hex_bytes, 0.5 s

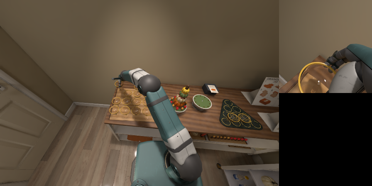R -199 655 664, -31 95 -3, -11 0 99, 73, tips 15 3 125, 21 92 125, 3 90 125. Base. Camera 858, 0 77 64, 100 0 0

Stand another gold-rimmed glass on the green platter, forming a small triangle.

50C861398794804967652800800800800800800800800800800800800
